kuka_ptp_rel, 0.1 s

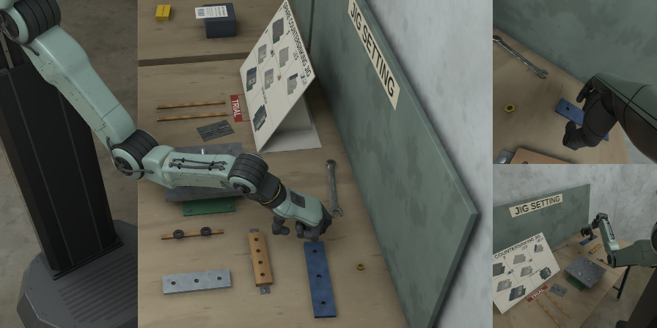R joints -22 36 79 19 -82 -29, 684 340 77, 0 1 -100, 58 81 1, 32, tips 21 21 133, 21 92 135, 8 53 90, -13 49 79. Torso joints 630. Base. Camera 1370 -306 1223, -58 41 -70, 58 81 0

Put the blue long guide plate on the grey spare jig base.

PTP_REL {A1 0.81, A2 2.61, A3 -5.56, A4 0.87, A5 2.16, A6 -2.22}
GRIP(33.0)
